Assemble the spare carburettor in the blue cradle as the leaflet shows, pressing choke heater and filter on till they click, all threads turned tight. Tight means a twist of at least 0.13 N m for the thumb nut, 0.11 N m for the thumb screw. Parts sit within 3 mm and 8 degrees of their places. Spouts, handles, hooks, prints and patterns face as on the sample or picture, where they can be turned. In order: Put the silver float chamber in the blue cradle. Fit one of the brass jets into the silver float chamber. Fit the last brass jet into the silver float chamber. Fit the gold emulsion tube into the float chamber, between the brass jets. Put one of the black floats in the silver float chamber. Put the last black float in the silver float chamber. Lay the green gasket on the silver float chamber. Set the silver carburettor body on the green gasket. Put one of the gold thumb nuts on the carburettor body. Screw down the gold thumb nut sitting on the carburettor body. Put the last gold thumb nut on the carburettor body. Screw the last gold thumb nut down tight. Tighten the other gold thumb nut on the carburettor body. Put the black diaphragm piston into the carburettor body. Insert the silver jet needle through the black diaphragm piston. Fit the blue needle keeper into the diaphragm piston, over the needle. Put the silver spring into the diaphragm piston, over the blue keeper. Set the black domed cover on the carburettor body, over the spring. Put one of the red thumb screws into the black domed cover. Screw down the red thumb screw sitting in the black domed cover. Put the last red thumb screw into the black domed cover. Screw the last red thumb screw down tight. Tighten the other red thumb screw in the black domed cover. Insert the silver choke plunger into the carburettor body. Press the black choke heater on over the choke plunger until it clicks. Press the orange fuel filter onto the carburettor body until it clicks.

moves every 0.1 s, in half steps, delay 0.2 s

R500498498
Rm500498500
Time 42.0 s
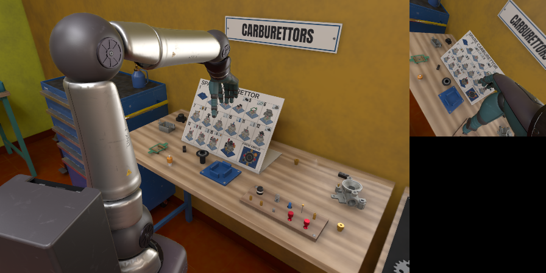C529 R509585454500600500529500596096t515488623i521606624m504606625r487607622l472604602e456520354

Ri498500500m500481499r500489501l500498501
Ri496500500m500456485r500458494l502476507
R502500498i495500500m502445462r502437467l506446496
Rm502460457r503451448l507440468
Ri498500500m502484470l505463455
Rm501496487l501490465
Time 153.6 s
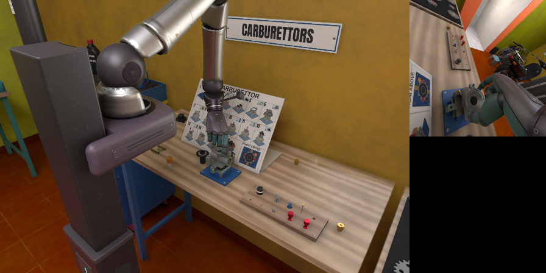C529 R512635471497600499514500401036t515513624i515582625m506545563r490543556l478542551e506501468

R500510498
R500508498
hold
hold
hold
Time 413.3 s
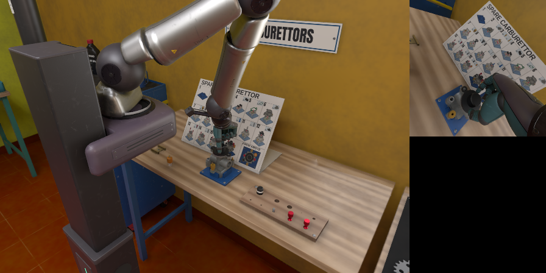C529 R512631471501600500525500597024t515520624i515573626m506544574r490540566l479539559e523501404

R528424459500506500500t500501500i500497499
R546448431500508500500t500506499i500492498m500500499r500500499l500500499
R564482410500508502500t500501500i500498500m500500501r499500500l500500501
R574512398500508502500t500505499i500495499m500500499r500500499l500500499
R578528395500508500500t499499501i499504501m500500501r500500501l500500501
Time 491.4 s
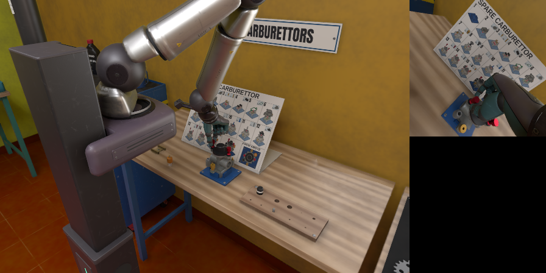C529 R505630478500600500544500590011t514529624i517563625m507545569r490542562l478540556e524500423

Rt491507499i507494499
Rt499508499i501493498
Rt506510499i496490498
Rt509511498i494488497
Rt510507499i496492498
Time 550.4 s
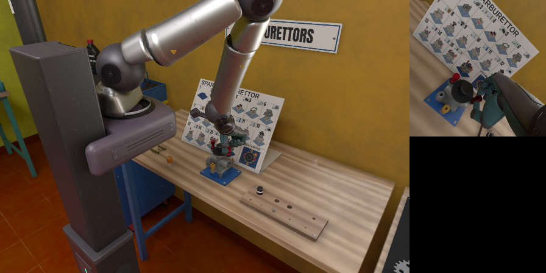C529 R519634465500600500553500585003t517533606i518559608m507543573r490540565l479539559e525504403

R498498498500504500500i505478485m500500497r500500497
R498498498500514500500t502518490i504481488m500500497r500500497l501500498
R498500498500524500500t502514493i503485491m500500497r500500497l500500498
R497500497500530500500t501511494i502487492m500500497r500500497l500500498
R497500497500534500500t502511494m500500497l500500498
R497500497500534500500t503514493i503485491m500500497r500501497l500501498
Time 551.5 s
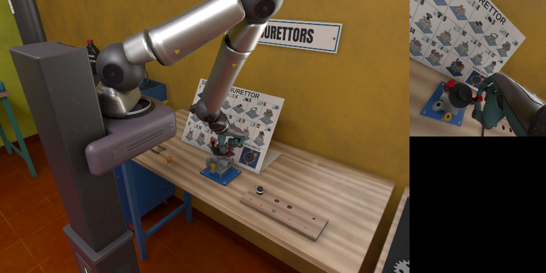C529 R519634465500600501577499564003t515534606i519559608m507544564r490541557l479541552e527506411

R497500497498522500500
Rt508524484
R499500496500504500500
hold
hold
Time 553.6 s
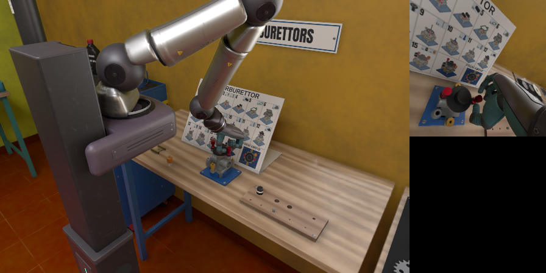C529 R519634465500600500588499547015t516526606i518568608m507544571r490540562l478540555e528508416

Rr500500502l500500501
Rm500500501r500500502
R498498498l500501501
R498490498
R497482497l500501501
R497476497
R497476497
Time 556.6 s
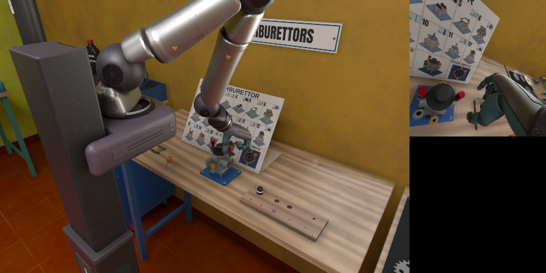C529 R525630455500600500594500535036t515513625i515583625m507544574r491540566l479539560e524501408

R544520427500528500500t500508500i500489500
R544520427500526500500t500503499i500495499e494514454
R544522427500526498500t502518494i503481494m500500498r499500498l500500498e497514456
R544522427500528498500t500504499i500495499m499500500r499500500l501500500e495516460
R542524430500528500500t501518495i502483495m500500498r500500498l500500499e497516466
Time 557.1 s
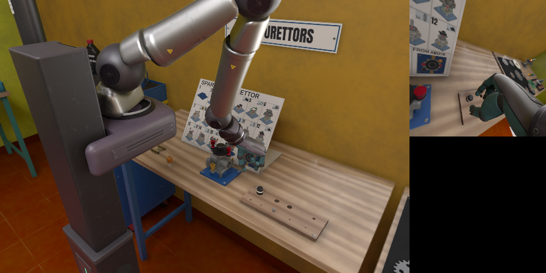C529 R537635437500600501599500512012t515527624i515565625m507544574r490540566l479539559e523504395

R539524434500526500500t499494503i499508503m500500501r500500501l500500501e498516470
R536524439500524500500t500505499i501496499m500500499r500501500l500500499e498516474
R530522449500520500500t499491503i498510503m500500501r500500501l500500501e500518480
R526520458500516500500e501516484
R519518467498512498500m500500501r500500501e504516489
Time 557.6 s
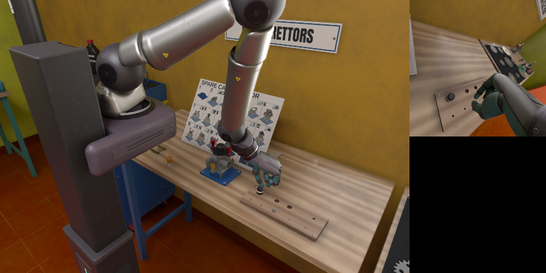C529 R546641422500600501600500492000t516537622i517555623m506544573r490540565l479539559e522508388

R514518472498512498500
R508516482500510500500
R505516487500508500500
R503514493
R502512498500504500500
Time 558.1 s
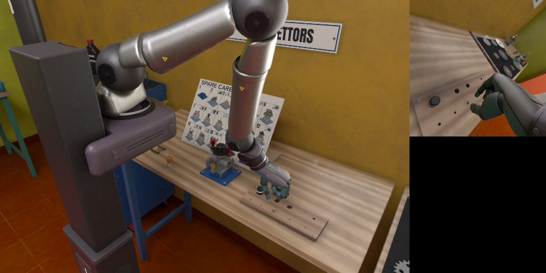C529 R550645416500600500599500483008t515530625i515563625m506544574r490540566l478539560e523512386

R500508500
hold
hold
hold
hold
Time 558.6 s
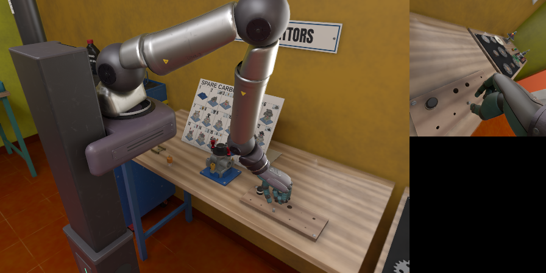C529 R551647415500600501598500481008t515530625i515563625m506544574r490540566l478539560e524514386

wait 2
R498516500
R496534501
R496546501
R498542500498500498500
R498528498
hold
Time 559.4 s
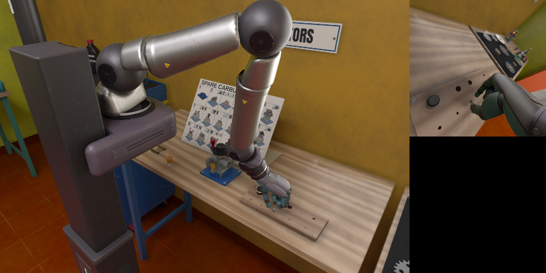C529 R551654415500600500598500481008t515530625i515563625m506544574r490540566l478539560e526520386

R498502500500500500500
Rt500506500i501495500
R498500500
Rt500507500i500495500
Rt500507499i500495500
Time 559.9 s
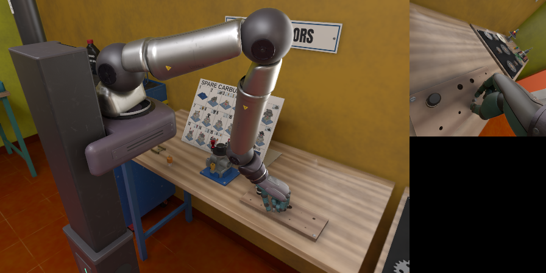C529 R550656415500600500598500481004t515533625i516559625m506544574r490540566l478539560e527522387

Rt500507499i500495500
Rt500503500i500497500
Rt501505498i501495498m500500499r500500499l501500499
Rt501508497i501494497m500500497r500500497l501500497
Rt501509497i501492497
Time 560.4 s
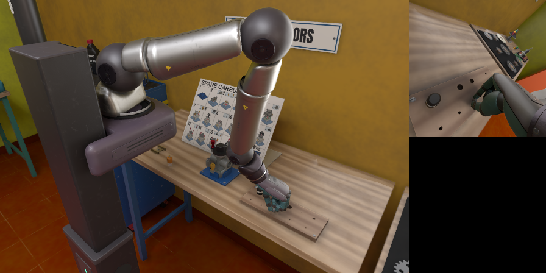C529 R551656415500600500598500481000t515537625i516556626m506544574r490540566l479539559e527522387

Rm500500497r500500497l500500497
Rm500500497r500500497l500500498
hold
Rm500500497r500500497l500501498
hold
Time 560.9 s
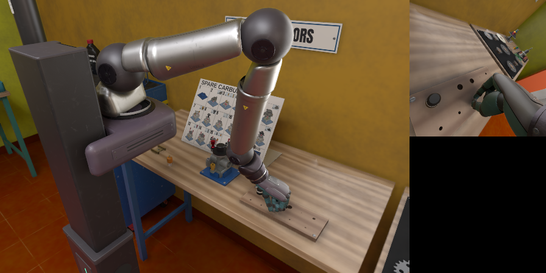C529 R551656415500600500598500481000t515537624i516556626m506544569r490540561l479540555e527522387

R498498500m500500497r500501498l500501498
R498484500
R494466501500502500500e489470498
R478454511500512500500r500501499e491462506
R453450520500524500500
R426452536500534500500
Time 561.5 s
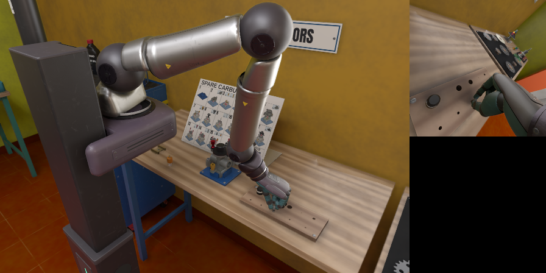C529 R550651415500600500598500478000t515537624i516556626m507544566r490541559l478541553e526518387

R408454547500542500500
R399456553500546500500e516504546
R397458555500546500500e519516549
R399460561498546500500e524524554
R405460570498546500500e526532564
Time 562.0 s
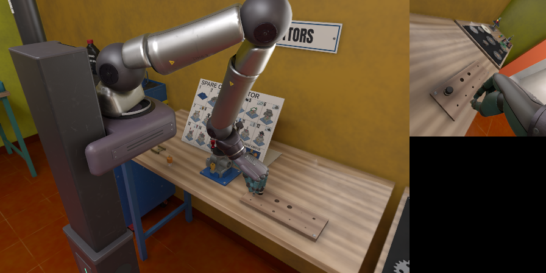C529 R531641425501600500587500450000t515537624i516556626m507544566r490542558l478541553e528516395

R415460580500548500500
R423462588500548500500
R433462596500548502500
R440464603500546502500e513534587
R447464606500546502500e508534584
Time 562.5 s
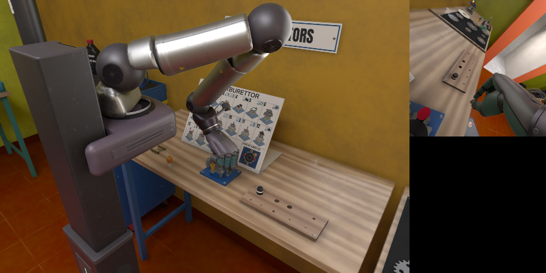C529 R514633440501600500566499425000t515537624i516556626m507544566r490542558l478541553e532521408

R453468604500546500500e504532585
R459474595500540500500e500528578
R466482581500534502500e497526564
R472494561500526502500e498524547
R481502545500520500500e498522537
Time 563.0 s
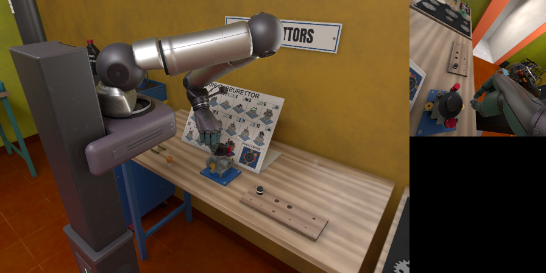C529 R503626465500600499535499406000t515537624i516556626m507544566r490542558l478541553e534529430

R487510527502514500500
R493514514500510500500
hold
hold
R500502498
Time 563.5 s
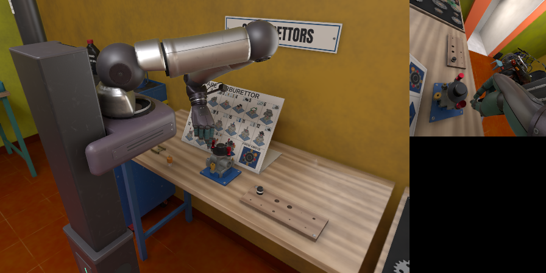C529 R500628471500600499524499403000t515537624i516556626m507544566r490542558l478541553e533533436

R500500498502500500500
hold
hold
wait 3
R500518500494500499500
R499538504489500498500
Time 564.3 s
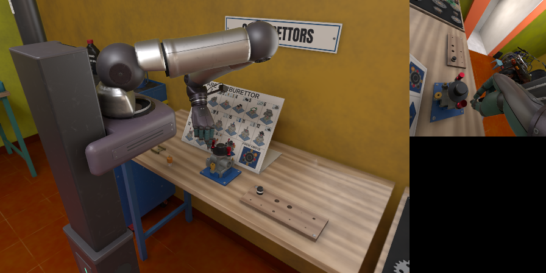C529 R500628471500600500524500403000t515537624i516556626m507544566r490542558l478541553e533533435

R499550504489500498500
R499548504
R500532500
hold
hold
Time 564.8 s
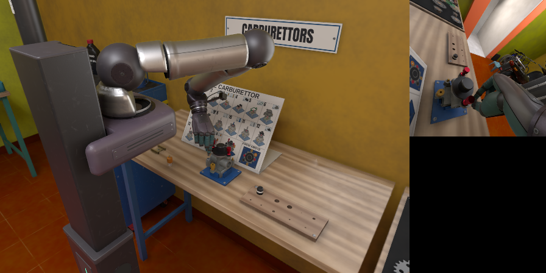C529 R500637472501600494524494403000t515537624i516556626m507544566r490542558l478541553e532540442

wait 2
R500504498
R500508498
R498512498
R498512498
R500512498
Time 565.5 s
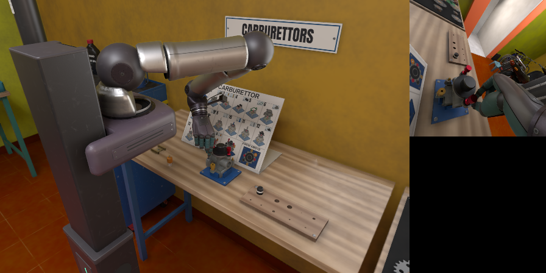C529 R500638472501600494524494403000t515537624i516556626m507544566r490542558l478541553e532541442

R500512498
R500512498
R498510498e500514502
R498506498
hold
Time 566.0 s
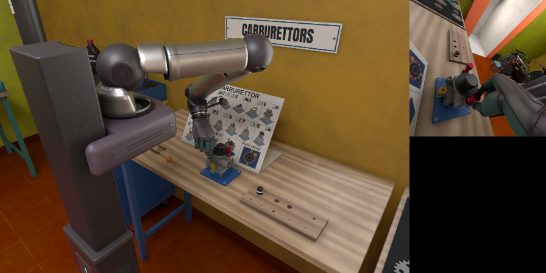C529 R500641472501600494524494403000t515538624i516556626m507544566r490542558l478541553e532543443

hold
Rt501506499i501493498
Rt500502500i500498500
Rt500499500i500501500
Rt500497499i500503499
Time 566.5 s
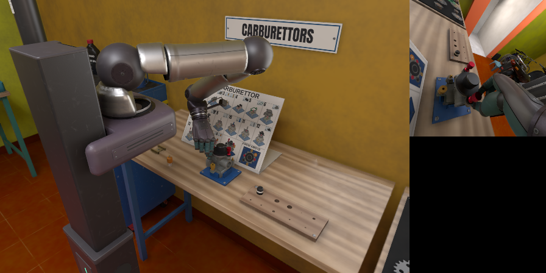C529 R500642472501600494524494403000t515537625i516556626m507544566r490542558l478541553e532543442

R500500498t500495499i499505499
Rt500494500i499506500m500500502r500500502l500500502
Rt500497500i499504500m500501504l500500503
Rm500500504r500499506l500499503
Rm500501504l500500503
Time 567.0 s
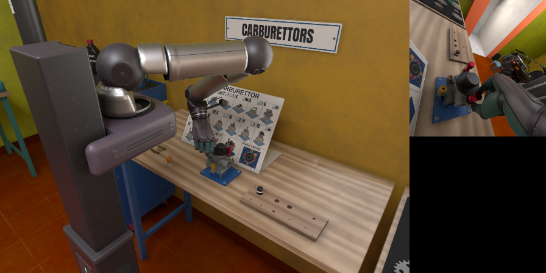C529 R500642472501600494524494403007t515531624i515562625m507544567r490542559l478541554e532543442

Rm500500502r500499505
Ri500499500m500500502r500500502l500500502
Rm500500502r500500501l501499502
hold
Rm499500502
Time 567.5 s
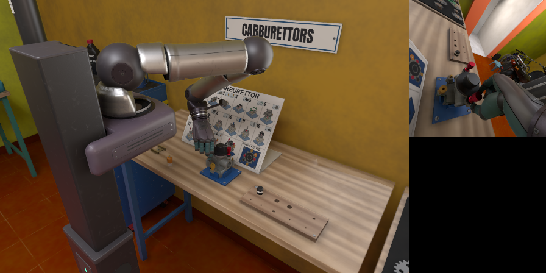C529 R500642472501600494524494403007t515532624i515562625m507544573r490540566l479539559e532543442

R500496498
R500480498m500499501
R500462498t500493500i500506500
R500440498t500491500i500509500
R504430489e504456472
R519434463500498500500
R536452431502496502500
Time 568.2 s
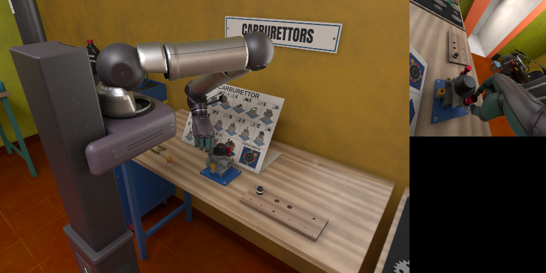C529 R500636472501600494524494403014t515526624i515567625m506544574r490540566l479539559e532539441

R551478405502496502500
R559502395502496502500e506466386
R571518401502496500500e501476391
R581524411502496500500e496480397
R594524424502496500500e491480412
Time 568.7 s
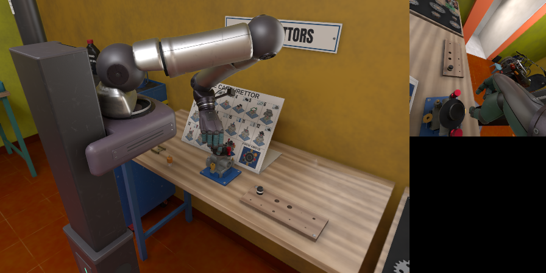C529 R510628456500600496527496404020t515523624i515571625m506544574r490540566l479539559e534528418

R603524437502496500500e489482422
R608528450502496500500
R604532461502496500500
R584538472502496500500
R561542479502496500500
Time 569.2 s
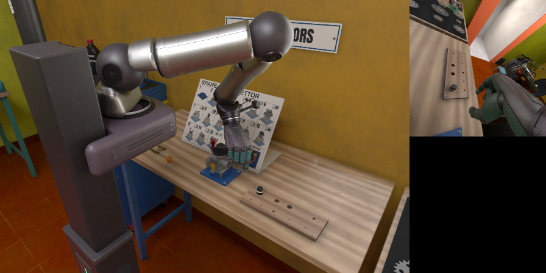C529 R532634441500600498530498404020t515523624i515571625m506544574r490540566l479539559e532525403

R536544488
R519538494502498500500e505530495
R507532496
R502524498
R498514498
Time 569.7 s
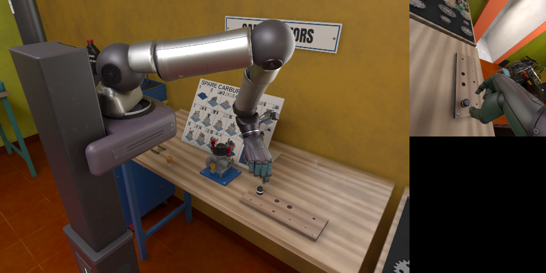C529 R543643438499600499532499405020t515523624i515571625m506544574r490540566l479539559e533531401

hold
hold
hold
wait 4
R498518500502498500500
R498536500
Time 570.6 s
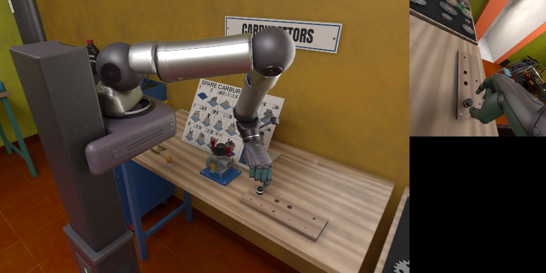C529 R543646437500600499532500405020t515523624i515571625m506544574r490540566l479539559e533532402

R498548500
R498544500500500498500
R498528500
R498512498
hold
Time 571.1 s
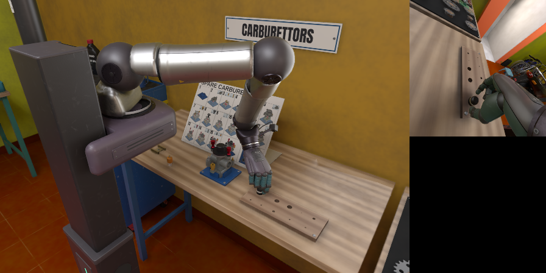C529 R544654438500600500532500405020t515523624i515571625m506544574r490540566l479539559e534538404

Rt500505500i499496500
hold
Ri500495500
Rt500504500i500495500
Ri500495500
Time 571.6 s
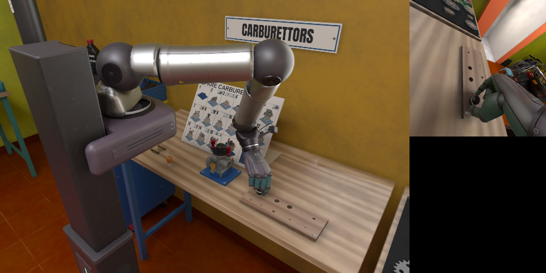C529 R544655438500600500532500405014t515527624i515568625m507543574r490540566l479539559e534538404

Rt500503500i500495500
Rt500504500i501494500
Rt501506499i501493498
Rt501513496i502487495m500500497r500500497l500500498
Rt502520493i503481492
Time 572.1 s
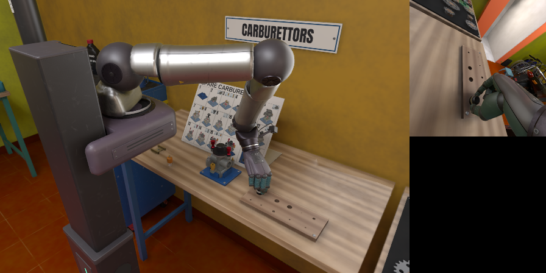C529 R544654438500600500532500405009t515529625i515563626m507543574r490540566l479539559e534538404

Ri503482493m500500497r500500497l501500497
Rt502520493i503481493m500500497r500500497
Rm500500497l501501498
Rm500500497r500500497l500500498
hold
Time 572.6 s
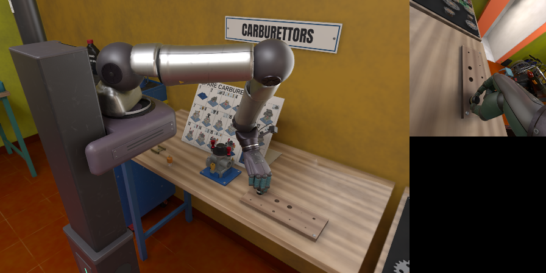C529 R544655438500600500532500405007t515531624i515562625m507544569r491540561l479540555e534538404

Rm500500497r500500497l500500498
R498496498
R498484498m500500497r499501498l500501498
R496468499
R490448502m500501498l500501499e494464483
R480434504500502500500r500501499l500501499
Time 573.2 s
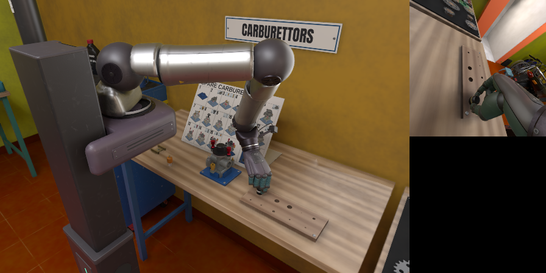C529 R544654438500600500533500405007t515531624i515562625m507544565r490540558l479540552e534538404

R454426512500504500500
R427426522500504500500
R404432529500504500500m500500499r500502499
R395442535500504500500e501480524
R395446543500504500500e504492538
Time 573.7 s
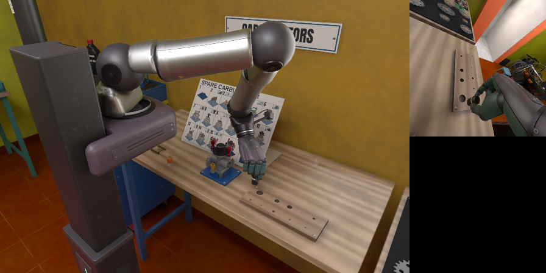C529 R535639440500600500531500405007t515531624i515562625m507545563r490542556l478542551e533527403

R399448555500504500500e507500552
R409448569500504502500
R419450579500504502500
R429454587500504502500
R439462589500504500500e499510590
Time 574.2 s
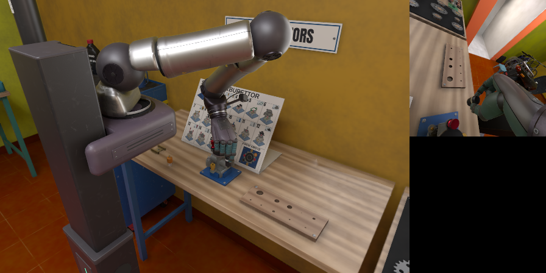C529 R513627452501600500528500404007t515531624i515562625m507545562r490543556l478542551e534525415

R450478580500504500500
R461498566500504500500
R474516542
R485526524
R494528510
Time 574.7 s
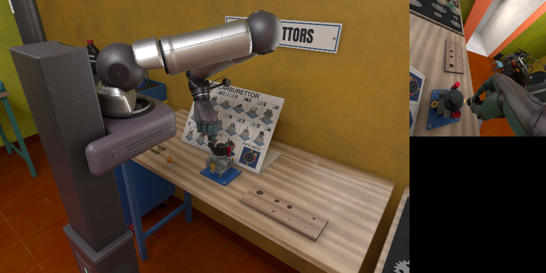C529 R501621470501600500525500403007t515531624i515562625m507545562r490543556l478542551e533529433

R498524502
hold
R498506498
R498500498500502500500
hold
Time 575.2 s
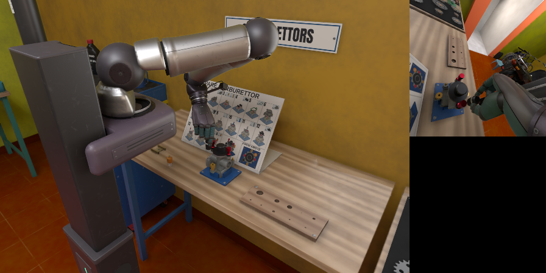C529 R500627472501600500525500403007t515531624i515562625m507545562r490543556l478542551e533532436

R500500498
hold
hold
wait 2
R500514498t503529489i505472488m500500501
R499528496t504534485i507467484e502526502
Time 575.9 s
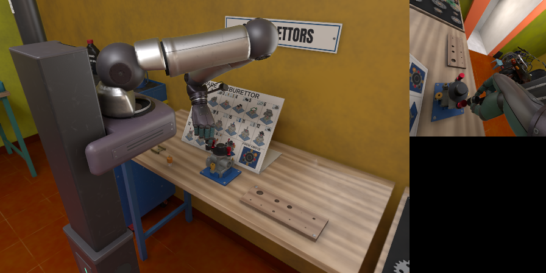C529 R500627472500600500524500403007t515531624i515562625m507545562r490543556l478542551e533532436

R499538496498500502500t504535484i507466483e503532503
R500536498
R500524498m500500499
R498512498
hold
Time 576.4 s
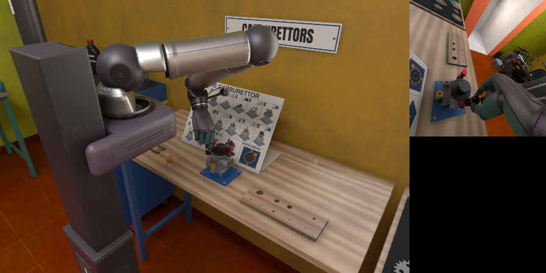C529 R500633472499600499524499403007t515532624i515561625m507545563r490543556l478542551e533537437

hold
hold
R500502498
R500506498
R500510498
R498510498
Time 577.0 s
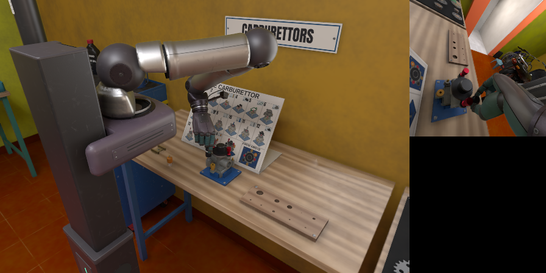C529 R500635472499600499524499403006t515532624i515561625m507545562r490543556l478542551e533538437

R498510498
R500510498
R500512498
R500512498
R498512498
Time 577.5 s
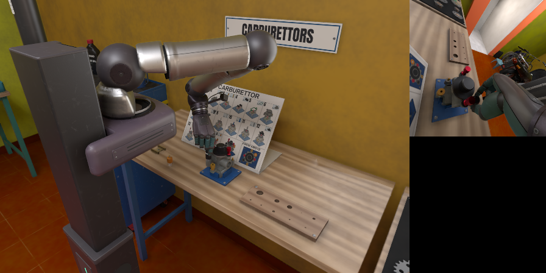C529 R500637472499600499524499403006t515532624i515561625m507545562r490543556l478542551e533539438

R498510498
R498508498
R500504498
hold
R500498498
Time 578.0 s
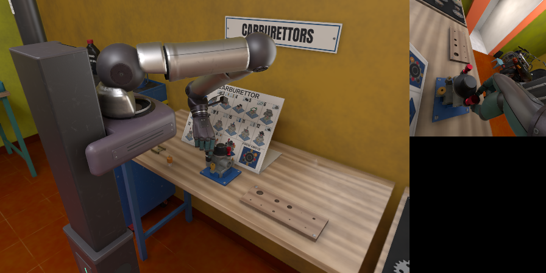C529 R500639472499600499524499403006t515532624i515562625m507545562r490543556l478542551e533540438

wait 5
R500504498
R500506498
R500508498
R502512498
R502514498
R502516498
R502518498
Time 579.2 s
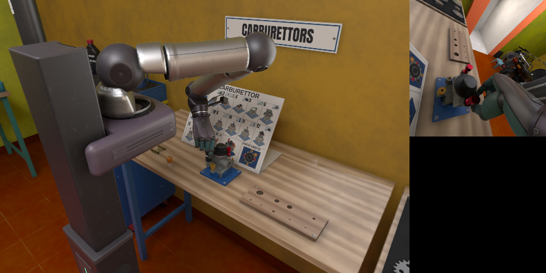C529 R500639472500600499524499403006t515532624i515562625m507545562r490543556l478542551e533540438

R500520498
R500520498
hold
hold
R500508498
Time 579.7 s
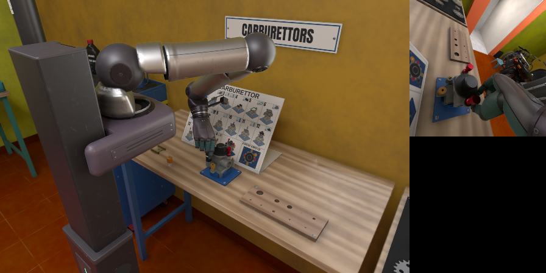C529 R500640472500600499524499403006t515532624i515562625m507545562r490543556l478542551e533541439

R498498498t503526489i505473488
R498496498t501509497i502490497
Rt500499500i500501500
Rt500497500i499503500
Rt500496500i500504500
Rt500492500i500507500m500499505r500498504l500499504
